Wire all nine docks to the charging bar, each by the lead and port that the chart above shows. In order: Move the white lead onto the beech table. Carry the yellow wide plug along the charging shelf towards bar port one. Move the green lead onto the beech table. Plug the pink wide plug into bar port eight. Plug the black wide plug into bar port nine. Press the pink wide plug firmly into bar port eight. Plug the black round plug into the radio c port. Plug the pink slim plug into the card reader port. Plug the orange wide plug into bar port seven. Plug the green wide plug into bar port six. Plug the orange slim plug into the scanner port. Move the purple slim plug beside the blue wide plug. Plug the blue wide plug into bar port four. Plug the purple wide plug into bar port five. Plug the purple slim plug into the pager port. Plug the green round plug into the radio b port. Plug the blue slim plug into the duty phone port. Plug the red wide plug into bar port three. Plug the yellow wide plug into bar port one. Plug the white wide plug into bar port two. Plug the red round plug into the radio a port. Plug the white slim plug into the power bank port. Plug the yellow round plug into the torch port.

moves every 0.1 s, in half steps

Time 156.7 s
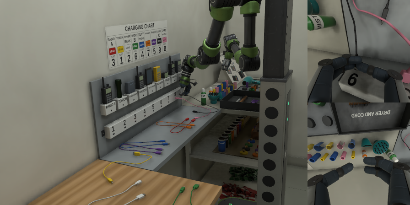C515 R622601815480597511452500412021t500480630i512518631m488518631e633572712 L543630768500593538441531425000t500503623i512497626m488484637e568554678

hold
hold
L493494504504500499500
L494494501510500498500i500505499m500526481
L496496499519500492500
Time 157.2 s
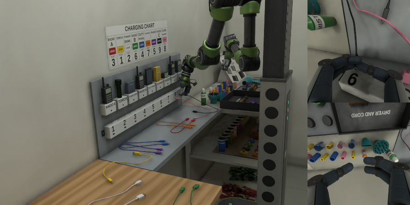C515 R621601815480597511452500412021t500480630i512518631m488518631e633572712 L543630768501592539441532426000t500503623i512497626m488484637e568554676

L496496499526498486500
L495498497531498483500
L495498497535498482500
L495496497533498483500t500489494i500505500m500526479
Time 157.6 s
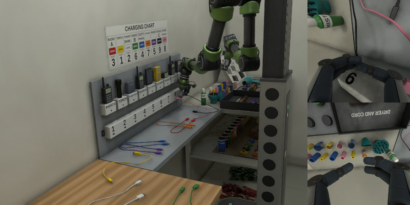C515 R621601815480597511452500412021t500480630i512518631m488518631e633572712 L543631768510583556446551433000t500503623i512498626m488485638e568560668

L495496497530500486500
L495496497522500489500
L496498499517500492500
hold
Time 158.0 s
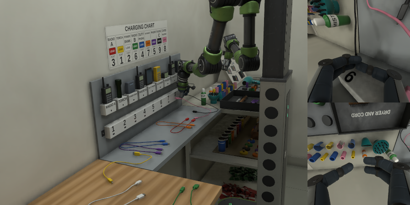C515 R621601815480597511452500412021t500480630i512518631m488518631e633572712 L543630768515575565449562440000t500502623i512497627m488485638e567563661

L496496499505498497500t500490494m500527478
L496496499
hold
hold
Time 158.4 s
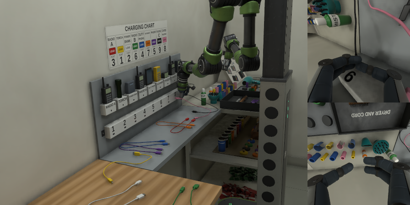C515 R621601815480597511452500412021t500480630i512518631m488518631e633572712 L543630769516573566451564441000t500502623i512497627m488485638e567564660

Li500505500m500527476
hold
hold
L494496499498500502500
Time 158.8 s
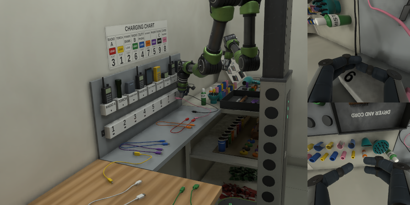C515 R621601815480597511452500412021t500480630i512518631m488518631e633572712 L543630769516573566451564441000t500502623i512497627m488485638e567564660

L494496501496500503500
L492496502493500506500
L492496502
L490496502498498502500
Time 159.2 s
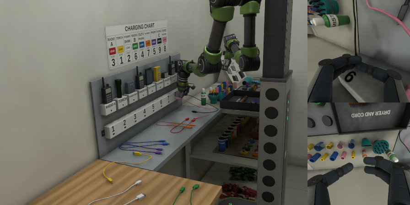C515 R622601815480597511452500412021t500480630i512518631m488518631e633572712 L543630769514576564449561439000t500502623i512497627m488485638e567563662

Lt500491495i500504501m500528475
L490496502502498500500
hold
hold
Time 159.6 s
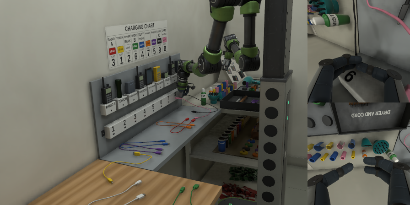C515 R621601815480597511452500412021t500480630i512518631m488518631e633572712 L543630769514576564449561439000t500503624i512498627m488485638e567563662

L490496502
L489496504
L485496505i500503501m500528474
L483496506
L483496508
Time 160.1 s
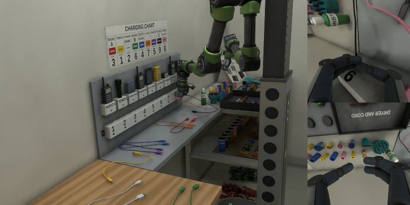C515 R622601815480597511452500412021t500480630i512518631m488518631e633572712 L542630769515576564449561439000t500503624i512498627m488484638e567562662

L483496508
hold
Lt500491495i500502502m500529473
hold
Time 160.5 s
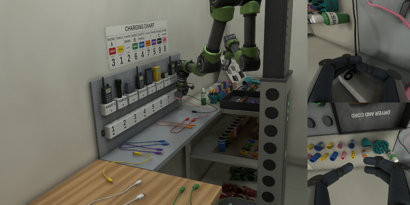C515 R622601815480597511452500412021t500480630i512518631m488518631e633572712 L542630769515576564449561439000t500503624i512498627m488484638e566562663

hold
L494498501
L498498498
L501498496
L503496495498498502500m500529471
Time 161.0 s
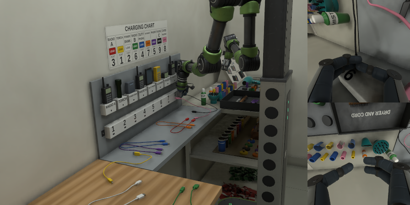C515 R621601815480597511452500412021t500480630i512518631m488518631e633572712 L542630769514575564449561439000t500503624i512498627m488484638e567562662

hold
hold
hold
L501498496500500500500t500493497i500501502m500523483
